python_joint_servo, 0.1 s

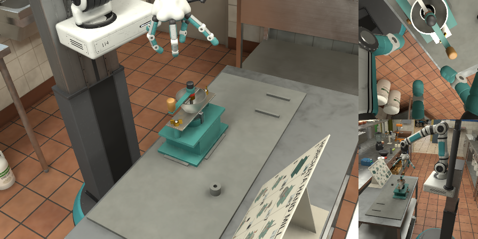R joints 1 -1 123 0 58 77, 458 -9 364, 0 0 -100, 20 -98 0, 68, tips 0 -42 146, 112 -37 129, 25 34 146, -25 34 147, -113 -37 129. Torso joints 853. Base. Camera 1179 -685 883, -57 53 -63, 72 69 -8
arm.servo_j([0.025, -0.020, 2.143, -0.002, 1.018, 1.342])
arm.gripper.move(0.068)
arm.move_thumb(0.000, -0.042, 0.146)
arm.move_index(0.112, -0.037, 0.129)
arm.move_middle(0.025, 0.034, 0.146)
arm.move_ring(-0.025, 0.034, 0.147)
arm.move_little(-0.113, -0.037, 0.129)
torso.move(0.853)
base.move(0.000, 0.000, 0.000)

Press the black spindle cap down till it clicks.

finish()
